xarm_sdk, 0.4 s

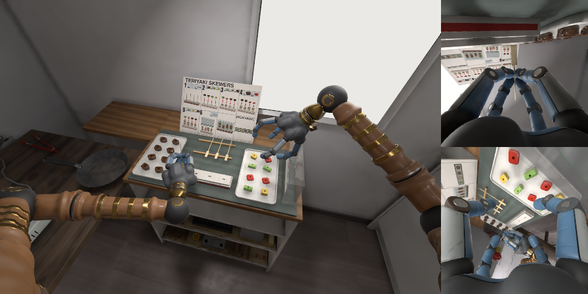R 719 -110 191, 9 54 -84, -95 29 9, 112, tips 0 -66 179, 66 0 179, 0 66 178, -66 0 178. L 672 246 112, 95 22 -23, -32 71 -63, 8, tips 0 14 179, 13 -1 179, 0 -13 179, -14 1 179. Base. Head 7 45. Camera 118 10 759, 70 9 -71, 12 -99 0
right.set_servo_cartesian([718.6, -110.3, 191.3, 174.2, 32.4, -110.0])
right.set_gripper_position(486)
right.move_thumb(0.0, -65.5, 178.6)
right.move_index(65.8, 0.0, 178.7)
right.move_middle(0.0, 65.8, 178.4)
right.move_ring(-65.8, 0.0, 178.4)
left.set_servo_cartesian([672.2, 246.0, 111.8, -109.9, 48.2, -91.9])
left.set_gripper_position(34)
left.move_thumb(0.0, 13.9, 178.8)
left.move_index(13.0, -0.9, 179.1)
left.move_middle(0.1, -13.5, 179.0)
left.move_ring(-14.4, 0.7, 178.5)
base.move(0.0, 0.0, 0.0)
head.move(7.0, 44.6)

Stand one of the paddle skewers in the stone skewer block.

right.set_servo_cartesian([718.5, -110.5, 191.4, 174.2, 32.5, -110.0])
right.set_gripper_position(488)
right.move_thumb(0.0, -65.2, 178.6)
right.move_index(66.1, 0.0, 178.4)
right.move_middle(0.0, 66.1, 178.4)
right.move_ring(-66.1, 0.0, 178.4)
left.set_servo_cartesian([671.7, 245.8, 106.7, -109.9, 48.2, -91.9])
left.set_gripper_position(17)
left.move_thumb(0.0, 12.6, 178.1)
left.move_index(11.2, -0.1, 177.6)
left.move_middle(0.2, -10.9, 177.5)
left.move_ring(-12.0, -0.5, 177.3)
base.move(0.0, 0.1, 0.0)
